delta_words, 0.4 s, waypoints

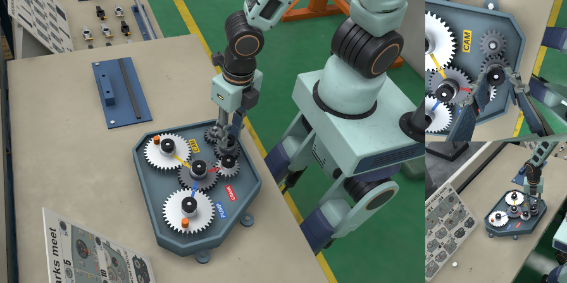R 90 727 653, 0 100 0, 71 -1 70, 32. Base. Camera 828, 5 75 65, 100 -7 0

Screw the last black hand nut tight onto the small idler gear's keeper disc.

R right 0 close 14
